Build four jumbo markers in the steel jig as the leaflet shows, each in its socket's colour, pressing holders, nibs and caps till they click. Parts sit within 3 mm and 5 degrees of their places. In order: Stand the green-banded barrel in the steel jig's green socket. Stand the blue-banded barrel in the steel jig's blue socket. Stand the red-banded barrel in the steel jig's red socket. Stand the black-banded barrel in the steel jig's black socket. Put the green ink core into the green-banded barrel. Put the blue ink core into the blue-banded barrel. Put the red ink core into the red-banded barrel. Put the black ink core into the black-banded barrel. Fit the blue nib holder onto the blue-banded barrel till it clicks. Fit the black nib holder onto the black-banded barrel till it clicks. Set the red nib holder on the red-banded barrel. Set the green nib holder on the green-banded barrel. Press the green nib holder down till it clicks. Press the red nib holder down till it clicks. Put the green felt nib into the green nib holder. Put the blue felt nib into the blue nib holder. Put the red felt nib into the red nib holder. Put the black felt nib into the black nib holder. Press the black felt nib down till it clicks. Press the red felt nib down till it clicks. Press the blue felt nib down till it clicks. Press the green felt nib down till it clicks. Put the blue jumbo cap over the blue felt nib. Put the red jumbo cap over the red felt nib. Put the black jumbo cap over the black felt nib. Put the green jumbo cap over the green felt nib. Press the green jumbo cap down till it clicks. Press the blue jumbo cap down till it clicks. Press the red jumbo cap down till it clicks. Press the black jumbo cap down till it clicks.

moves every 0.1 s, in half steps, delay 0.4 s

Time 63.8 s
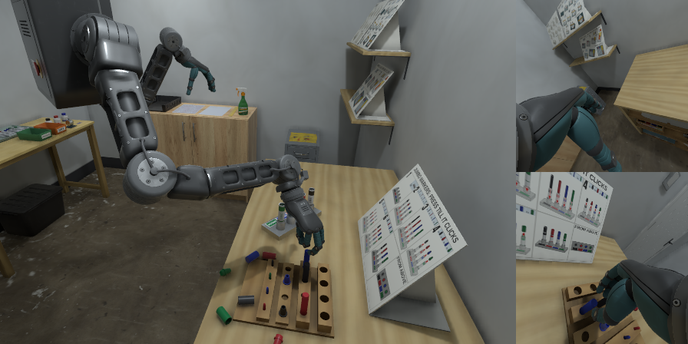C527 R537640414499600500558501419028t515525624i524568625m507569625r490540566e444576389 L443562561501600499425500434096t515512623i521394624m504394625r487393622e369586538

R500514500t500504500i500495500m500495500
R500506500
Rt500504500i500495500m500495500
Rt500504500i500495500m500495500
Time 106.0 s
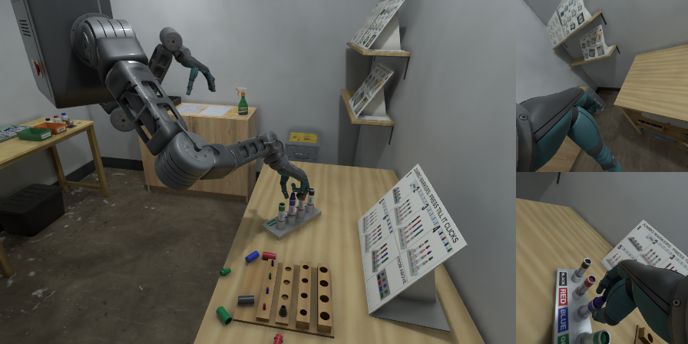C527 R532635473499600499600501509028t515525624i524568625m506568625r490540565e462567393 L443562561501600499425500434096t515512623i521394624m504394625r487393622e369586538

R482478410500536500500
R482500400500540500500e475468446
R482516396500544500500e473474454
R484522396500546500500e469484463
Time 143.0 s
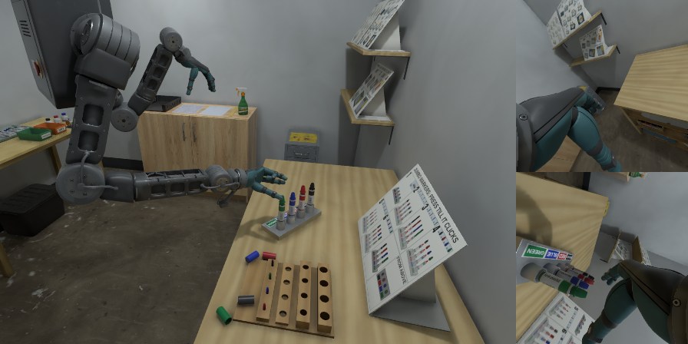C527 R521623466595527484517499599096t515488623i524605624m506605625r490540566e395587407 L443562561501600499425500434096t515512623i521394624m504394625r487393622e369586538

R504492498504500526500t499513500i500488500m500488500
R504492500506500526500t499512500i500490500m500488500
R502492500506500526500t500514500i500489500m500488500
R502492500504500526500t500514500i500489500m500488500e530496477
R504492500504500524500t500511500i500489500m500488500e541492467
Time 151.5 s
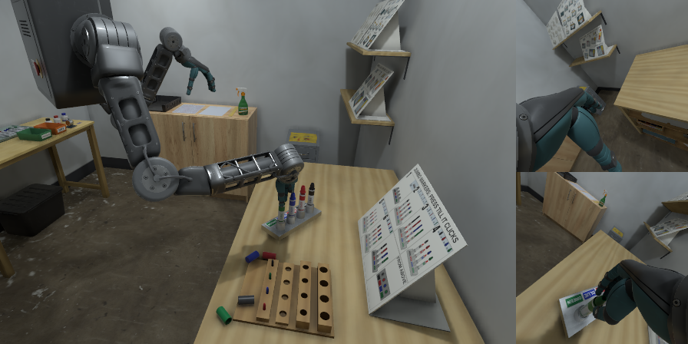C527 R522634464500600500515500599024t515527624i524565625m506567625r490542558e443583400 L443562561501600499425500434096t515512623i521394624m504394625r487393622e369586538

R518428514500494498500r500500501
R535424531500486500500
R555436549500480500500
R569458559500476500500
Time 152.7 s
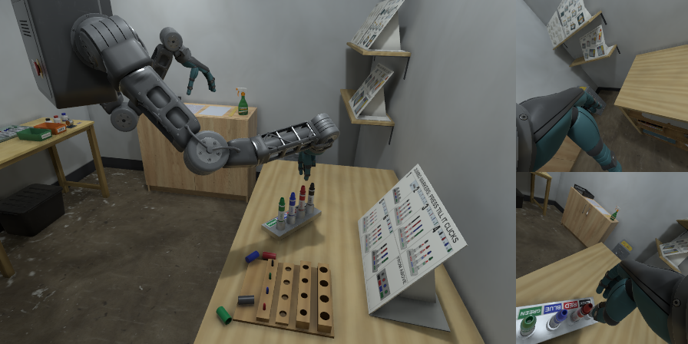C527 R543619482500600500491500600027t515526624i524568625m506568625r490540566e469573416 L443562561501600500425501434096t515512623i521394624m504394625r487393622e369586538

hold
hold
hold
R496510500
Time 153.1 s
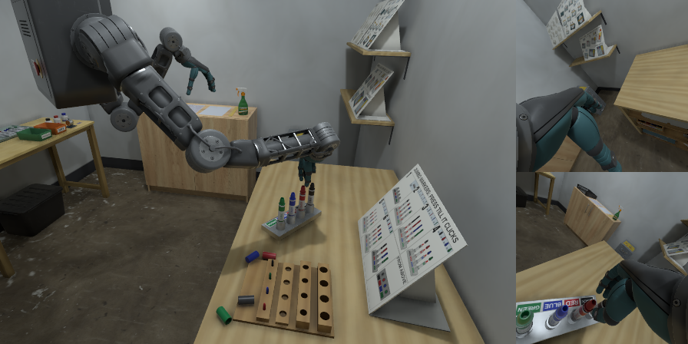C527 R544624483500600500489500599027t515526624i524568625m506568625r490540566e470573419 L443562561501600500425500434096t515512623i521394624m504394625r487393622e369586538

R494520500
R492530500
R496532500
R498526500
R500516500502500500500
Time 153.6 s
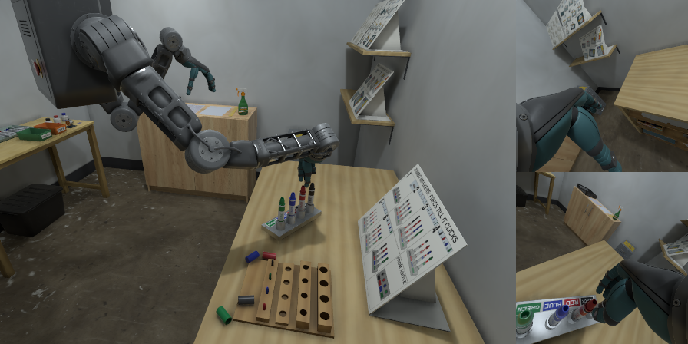C527 R543626483501600500489500599027t515526624i524568625m506568625r490540566e470573419 L443562561501600499425500434096t515512623i521394624m504394625r487393622e369586538

R500508500
hold
hold
Rt500504500i500496500m500495500
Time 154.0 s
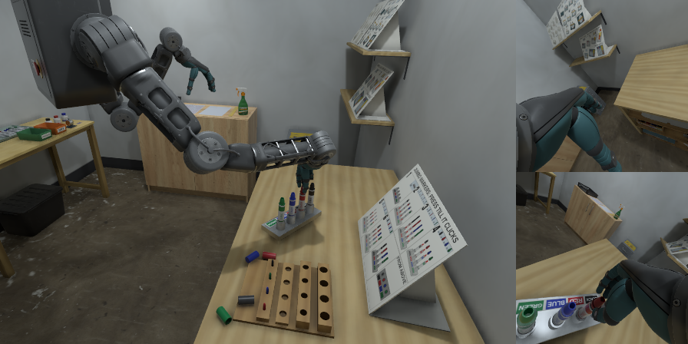C527 R542631483501600500489500599027t515526624i524568625m506568625r490540566e469574420 L443562561501600499425500434096t515512623i521394624m504394625r487393622e369586538

hold
Rt500504500i500496500m500495500
Rt500503500i500496500m500495500
Rt500503500i500496500m500495500
Rt500503500i500495500m500495500
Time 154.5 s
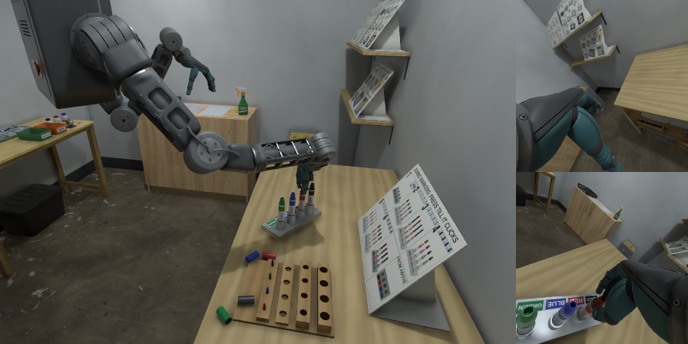C527 R542632483501600501489499599020t515529624i524565625m506564625r490540566e469574420 L443562561501600499425500434096t515512623i521394624m504394625r487393622e369586538

Rt500503500i500495500m500495500
Rt500499500i500495500m500500499
Ri500495500m500500499
hold
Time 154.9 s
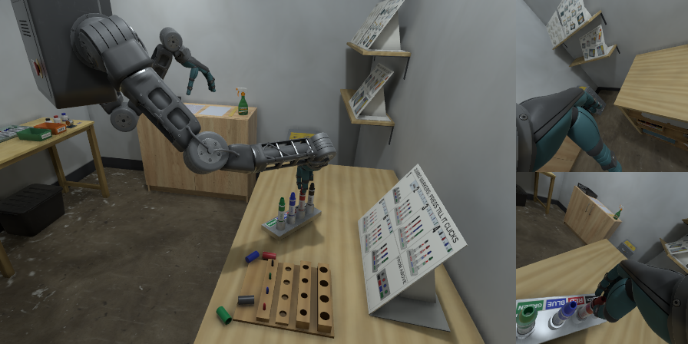C527 R542632483501600501489499599013t515532624i524560625m506559626r490540566e469574420 L443562561501600499425500434096t515512623i521394624m504394625r487393622e369586538

Rt500507499i499499499m500496499
Rt501512497i499498498m500494498r500500497
R500502500t501509498i499499499m500496499
R500506500t501508498i499496499m500496499r500500497
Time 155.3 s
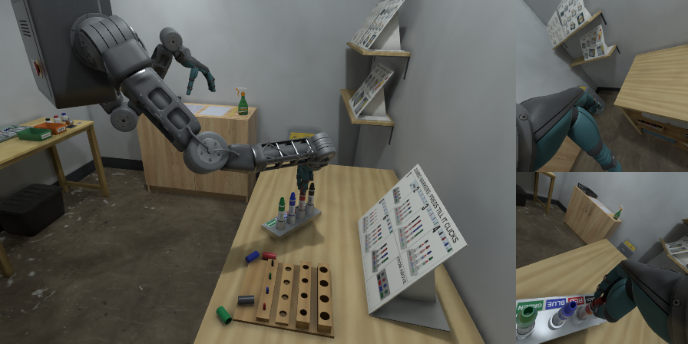C527 R542632483501600501489499599011t515531624i524555626m506558625r490540566e469574420 L443562561501600499425500434096t515512623i521394624m504394625r487393622e369586538

R498510498t501509498m500495498r500500497
R496514498500500502500t501511497i499494498m500494497
R496520496t501512496m500493497r500500497
R494524496t501514496i498494498r500501497
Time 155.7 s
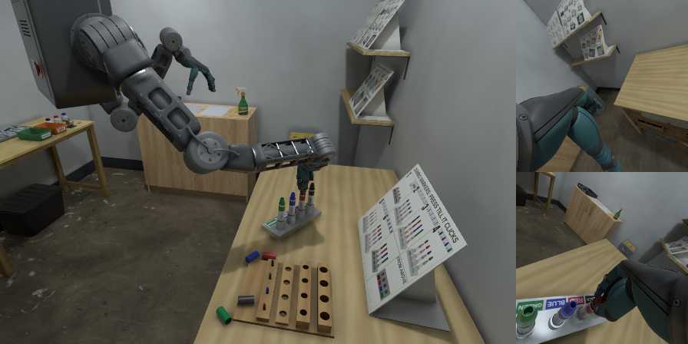C527 R543632483501600501489499599008t515533624i524556625m506557625r490540563e469574420 L443562561501600499425500434096t515512623i521394624m504394625r487393622e369586538

R492528494498500502500t502515495i498494498m499492497
R490532494496500502500r500501498
R488536494494500502500m499493497r500501498
R486538492
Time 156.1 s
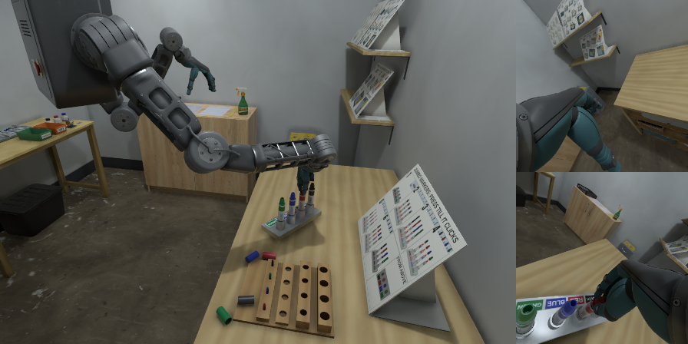C527 R543633483500600502489499599007t515534624i524555625m507556625r490540559e469574421 L443562561501600499425500434096t515512623i521394624m504394625r487393622e369586538

R486536490
Rt501515495r500501499
hold
hold
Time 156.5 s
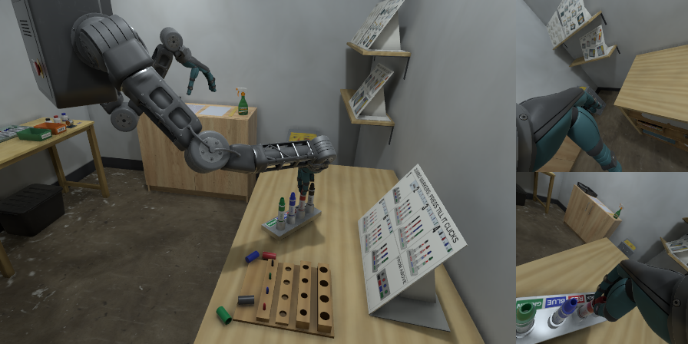C527 R543634483500600500490500599007t515534624i524555625m506556624r490542557e469574421 L443562561501600500425500434096t515512623i521394624m504394625r487393622e369586538

R488524492t501512497i499496498m500496500
R490516494498498502500t500510498i499497499m500497501
R494506496t500508498m501498501
R498500498500500500500t500506498i500498499
R498500500t500502499i500499499m500499499
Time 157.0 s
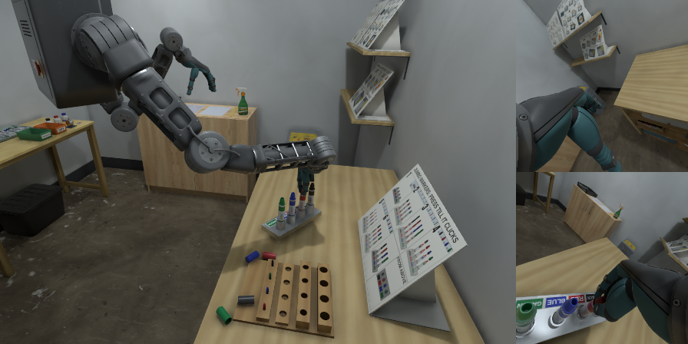C527 R543635483501600501490499599007t516533624i524555625m505555623r490543556e469574421 L443562561501600500425500434096t515512623i521394624m504394625r487393622e369586538

Rt500499500i500500499m499501499
R500500500t500497500i500503500m499503499
Rt500495500i500505500m500505500
Rt500493500i500511501m500510501r500498504
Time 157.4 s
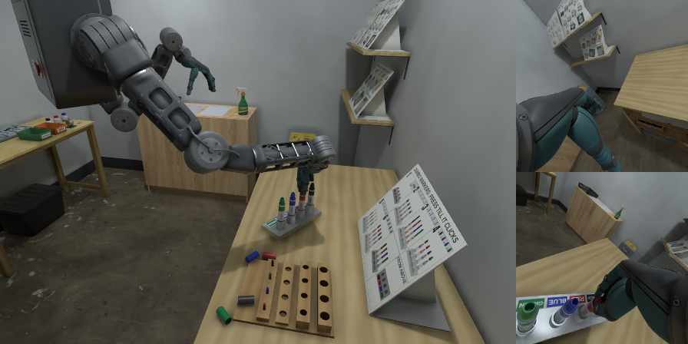C527 R543634483501600500489500599008t516533624i524556625m506555624r490543556e469574421 L443562561501600499425500434096t515512623i521394624m504394625r487393622e369586538

Rt500497500i500509501m501508502r500497506
Ri500505500m501505501r500498508
R500496500m501502501
R500470500r500500504
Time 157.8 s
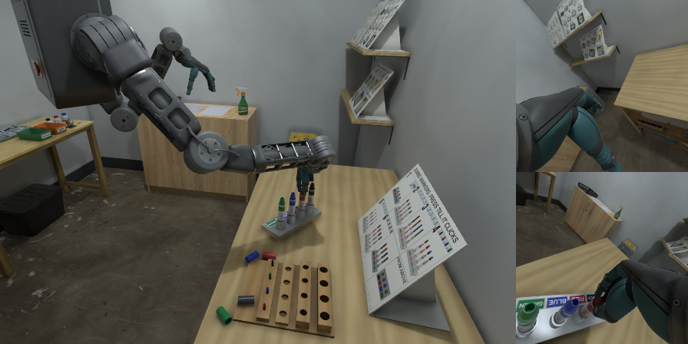C527 R542634483500600500489500599017t515528624i524560625m505560623r490543556e469574421 L443562561501600499425500434096t515512623i521394624m504394625r487393622e369586538

R498444494500502500500
R487440462500506500500e479506454
R471456425500512500500t499504500i500496500m500497500e457512429
R458486401500516502500t500504499i499499500m500498499r500500499
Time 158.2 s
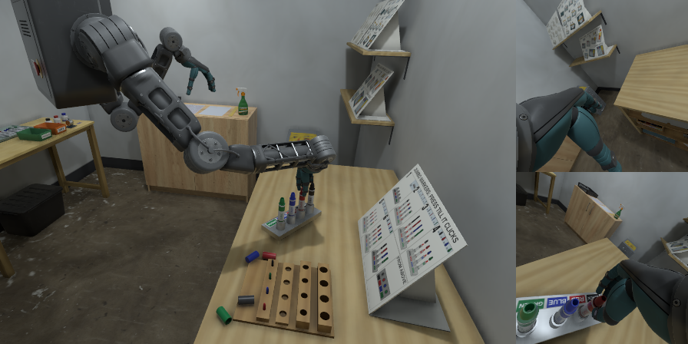C527 R542634483500600500489500599026t515526624i524567625m506566625r490540564e469574421 L443562561501600499425500434096t515512623i521394624m504394625r487393622e369586538

R458510395500518502500t500503500i500497500m500497500r500500501
R458526395500520502500t500503500i500499500m500498500r500501500
R458530395500520500500t500500501r500500501
R456530395500520500500t500503500i500499500m500498500r500500499
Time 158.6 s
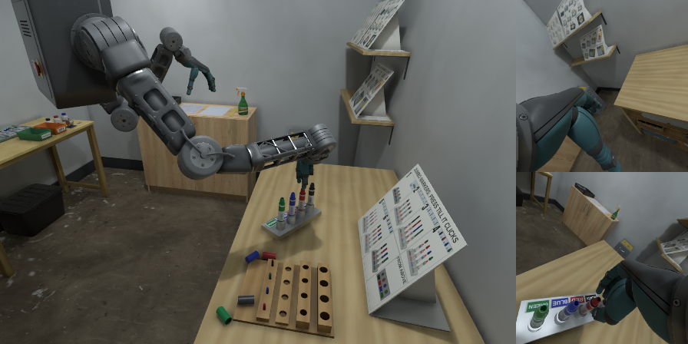C527 R539623473501600501495499600022t515528624i524565625m507565625r490540566e461576407 L443562561501600499425500434096t515512623i521394624m504394625r487393622e369586538

R458530395500522500500t500499500m500501500r500500501
R458532395500522502500m500501500
R458532395500522502500t500499500
R458532395498520500500
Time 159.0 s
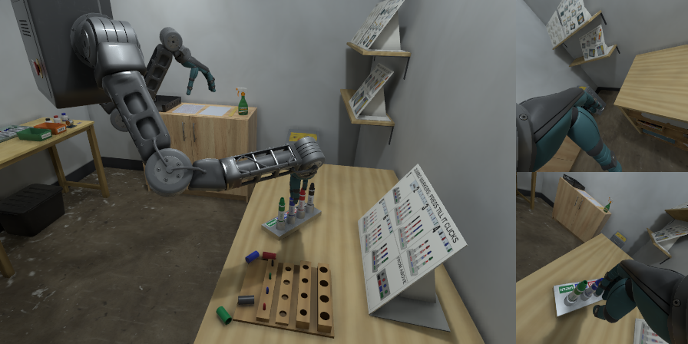C527 R531627453500600501508499600018t515531624i524564625m507563625r490540566e450577396 L443562561501600499425500434096t515512623i521394624m504394625r487393622e369586538

R458536397498520500500r500500499
R462542403500518500500
R466550411500516500500
R473556436500514500500
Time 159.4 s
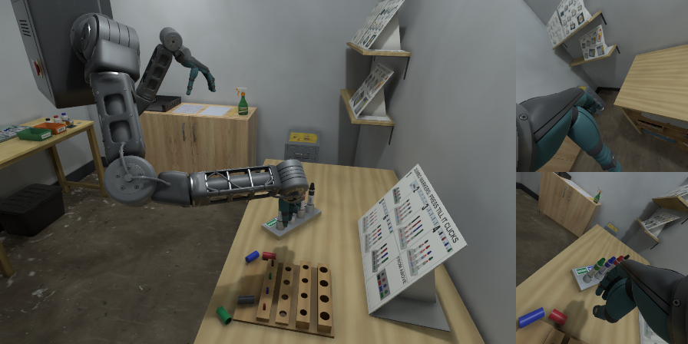C527 R521634428500600501526499597018t515530624i524563625m507564625r490540567e430577385 L443562561501600499425500434096t515512623i521394624m504394625r487393622e369586538

R483556460498510500500
R494546482
R498534494500502500500
R500518500
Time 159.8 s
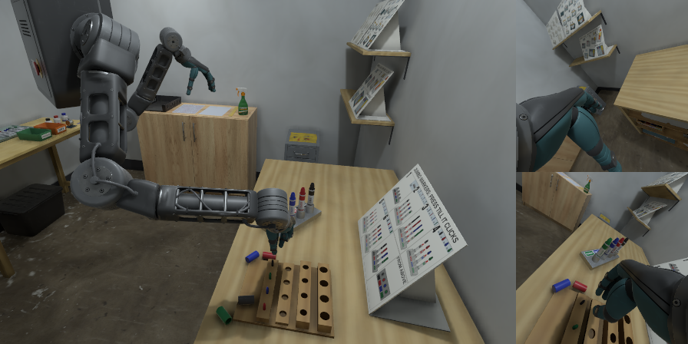C527 R514643409500600501538499593018t515530624i524563625m507564625r490540566e420577383 L443562561501600499425500434096t515512623i521394624m504394625r487393622e369586538

hold
hold
hold
hold
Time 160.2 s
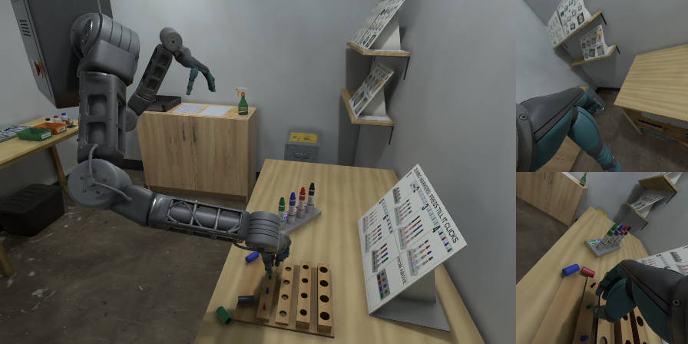C527 R512652405500600501541499591018t515530624i524563625m507564625r490540566e421578384 L443562561501600499425500434096t515512623i521394624m504394625r487393622e369586538

R498508500498500500500
R496514500
R496518502
R498518502
R500518502
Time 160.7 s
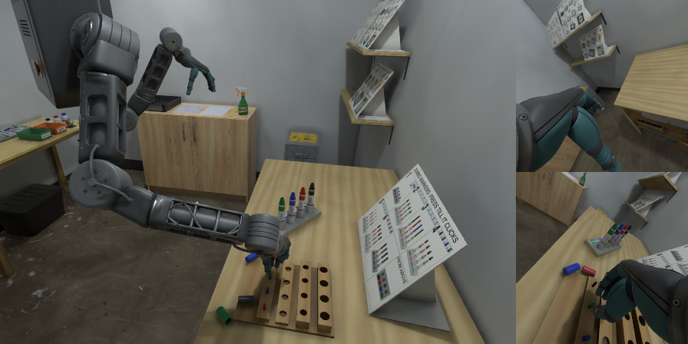C527 R512652405500600501541499591018t515530624i524563625m507564625r490540566e421578385 L443562561501600499425500434096t515512623i521394624m504394625r487393622e369586538

R498520500
R498516500
R498510500
R500504500
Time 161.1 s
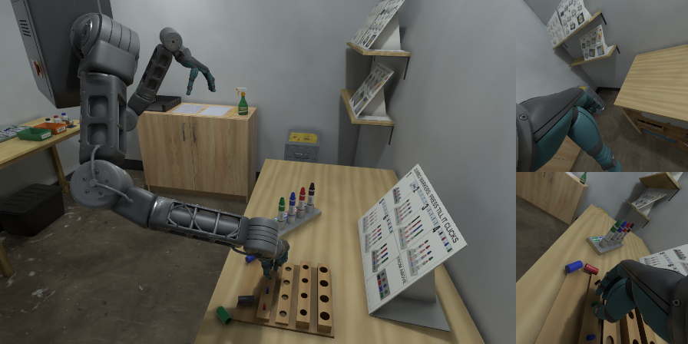C527 R511656405500600500541500591018t515530624i524563625m507564625r490540566e421579386 L443562561501600499425500434096t515512623i521394624m504394625r487393622e369586538

hold
hold
Rt500505500i500496500m500495500
hold
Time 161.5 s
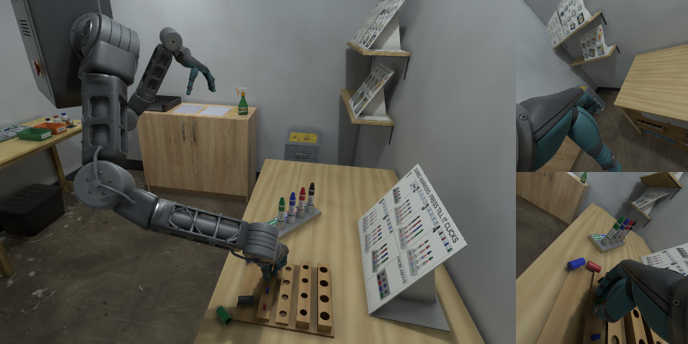C527 R511659406500600500541500591018t515530624i524563625m507564625r490540566e421580387 L443562561501600499425500434096t515512623i521394624m504394625r487393622e369586538

Rt500505500i500496500m500495500
Rt500504500i500496500m500495500
Rt500504500i500496500m500495500
Rt500504500i500495500m500495500
Rt500504500i500495500m500495500
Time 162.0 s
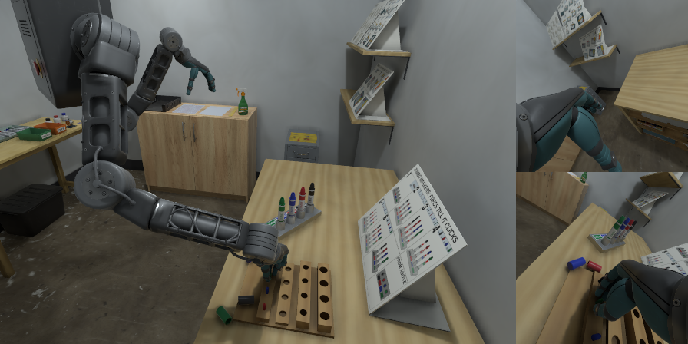C527 R511659406500600500541500591011t515534624i524560625m507560625r490540566e421580387 L443562561501600499425500434096t515512623i521394624m504394625r487393622e369586538

Rt500505500i500495500
Rt500503499i499499499m500499499
Rr500500498
R500498500
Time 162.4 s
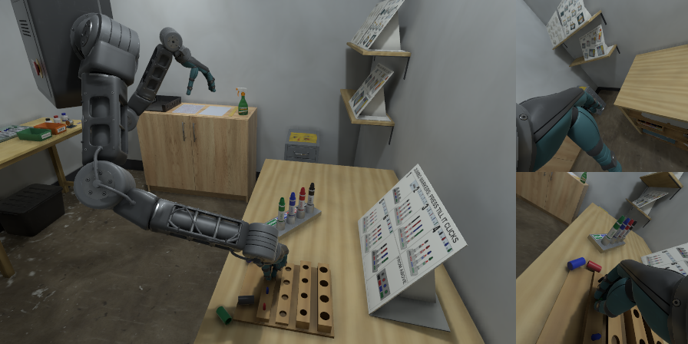C527 R511659406500600500541500591001t515539624i524555625m507554625r490540566e421580387 L443562561501600499425500434096t515512623i521394624m504394625r487393622e369586538

R500490500r500500498
R500476500
R500456500
R502438506
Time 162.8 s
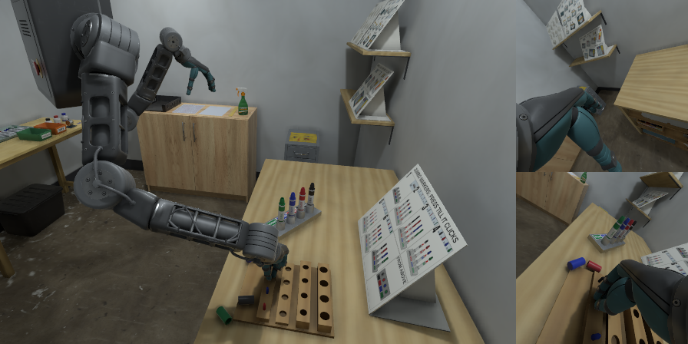C527 R511659406500600500541500591000t515540625i524554625m507552625r490540565e421580387 L443562561501600499425500434096t515512623i521394624m504394625r487393622e369586538

R506424526500504500500
R509418548502506500500e486498496
R513424570502510500500
R517432582504510500500
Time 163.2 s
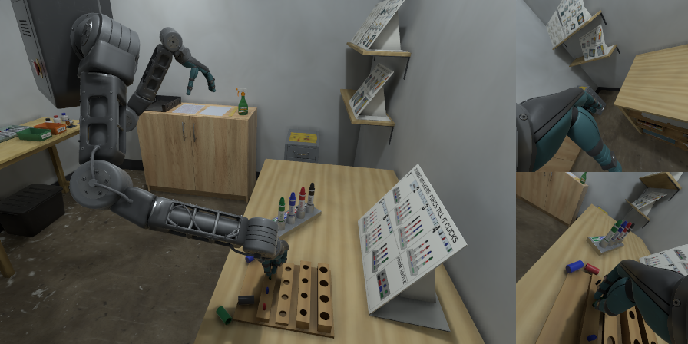C527 R511654406500600500541500591000t515540624i524555625m507553625r490540563e420579385 L443562561501600499425500434096t515512623i521394624m504394625r487393622e369586538

R516438590504512500500
R518442590502512498500
R518446594502512498500
R518448594504512498500
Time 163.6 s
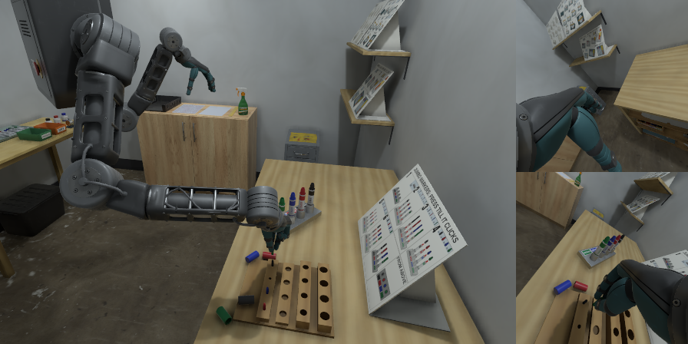C527 R513636417501600501546499589000t515540624i524555625m507553625r490540563e418578384 L443562561501600499425500434096t515512623i521394624m504394625r487393622e369586538

R518448594504512498500e527520534
R518450594504512498500e533522541
R518458594502512498500e537520543
R518470590502510498500
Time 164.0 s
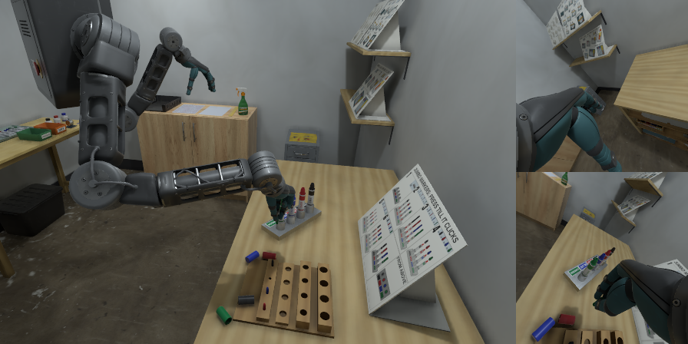C527 R517624436501600502553497584000t515540624i524555625m507553625r490540563e421581388 L443562561501600500425500434096t515512623i521394624m504394625r487393622e369586538

R513496570502506498500
R509522548502504500500
R504534522
R502528508
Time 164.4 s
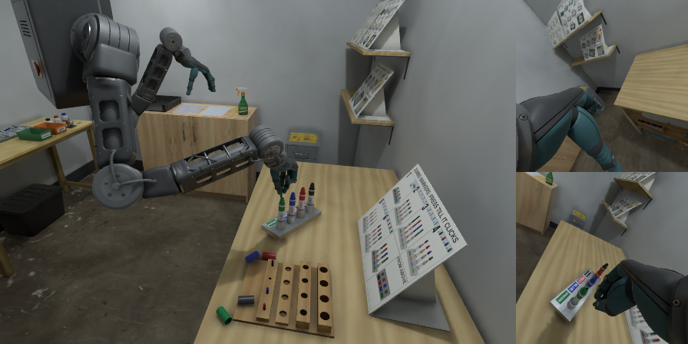C527 R521614456503600504560495580000t515540624i524555625m507553625r490540563e429585397 L443562561501600500425500434096t515512623i521394624m504394625r487393622e369586538

R500516500500500498500
hold
hold
hold
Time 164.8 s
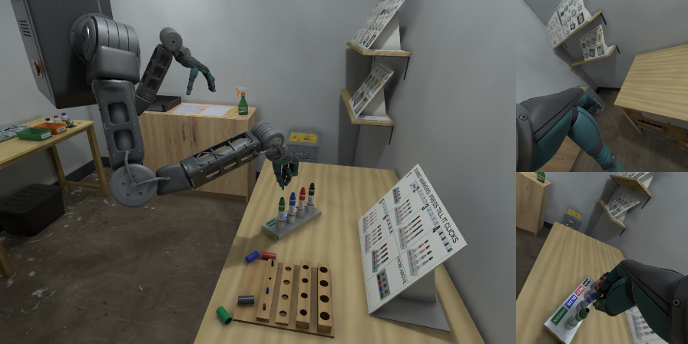C527 R522617465503600504562495578000t515540624i524555625m507553625r490540563e430587401 L443562561501600500425500434096t515512623i521394624m504394625r487393622e369586538

hold
R498508498498502502500
R498514498496502502500
R498518500494500502500
R500516500494500502500
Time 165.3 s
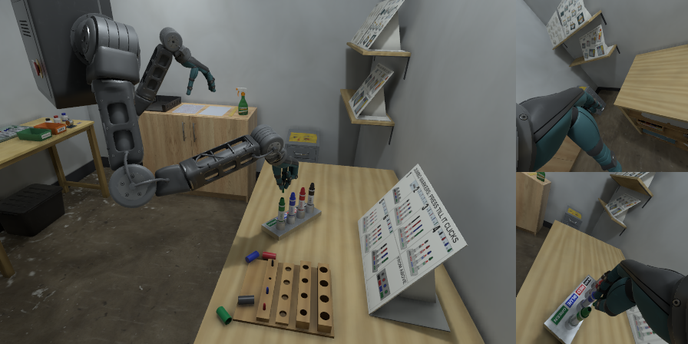C527 R522619465504600504562494578000t515540624i524555625m507553625r490540563e429587401 L443562561501600499425500434096t515512623i521394624m504394625r487393622e369586538

R500514500496500502500
R500514500
R500514500
R500514500
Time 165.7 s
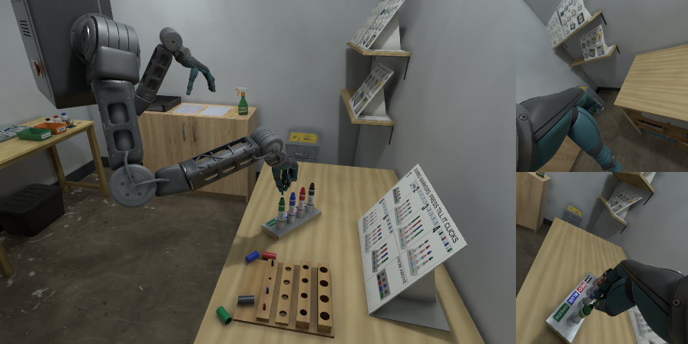C527 R522622464502600501563498578000t515540624i524555625m507553625r490540563e430587401 L443562561501600499425500434096t515512623i521394624m504394625r487393622e369586538

R500514500
R500516500
R500514500
R500510500
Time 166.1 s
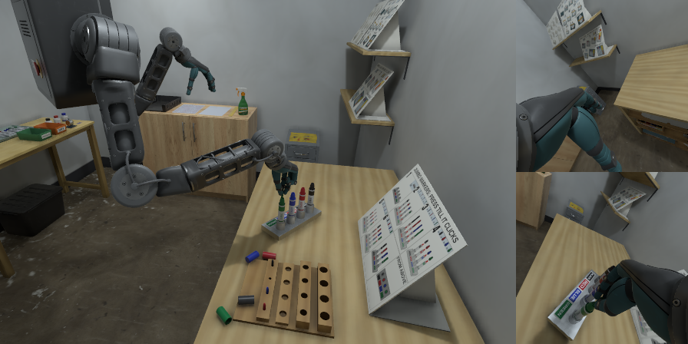C527 R522625464502600500563499578000t515540624i524555625m507553625r490540563e430587401 L443562561501600499425500434096t515512623i521394624m504394625r487393622e369586538

hold
hold
hold
hold
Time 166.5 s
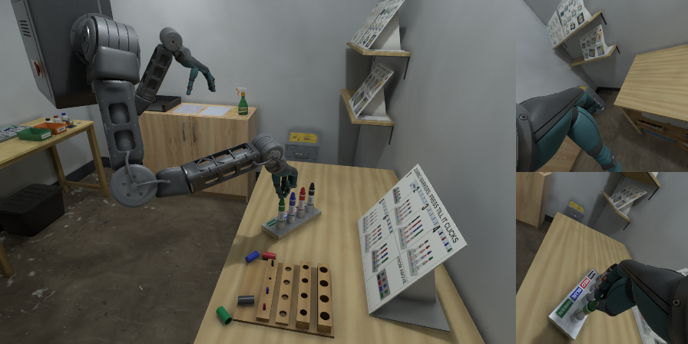C527 R522628464502600500563499578000t515540624i524555625m507553625r490540563e429587402 L443562561501600499425500434096t515512623i521394624m504394625r487393622e369586538

hold
Rt500501500i500499500
Rt500501500i500499500
Rt500498500i500502500m500502500
Rt500496500i500505500m500505500
Rt500489500i501512500m500513500r500500501
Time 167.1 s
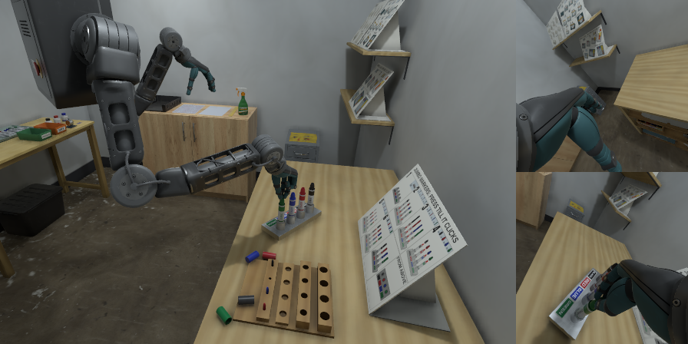C527 R522628464502600500563499578000t515540624i524555625m507553625r490540563e429587402 L443562561501600499425500434096t515512623i521394624m504394625r487393622e369586538

Rt500487500i501515500m500517500r500500502
Rt500491500i500513499m499515500
Ri499503500m500505500
Ri499498500m500498500r500500501
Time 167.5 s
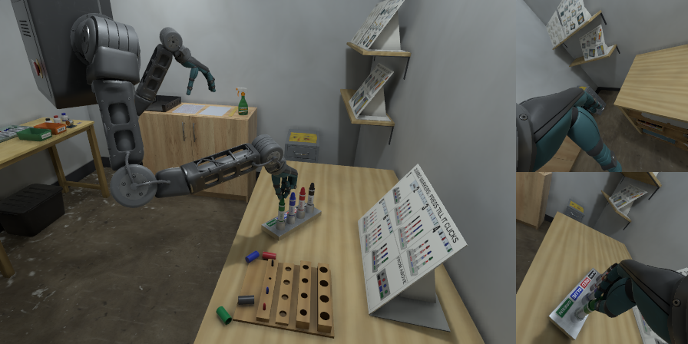C527 R522628464502600500563499578005t515537624i524558625m507556625r490540563e429587402 L443562561501600499425500434096t515512623i521394624m504394625r487393622e369586538

Rt500499500
R500486498i500498500
R498460496500502500500
R496450474500506500500
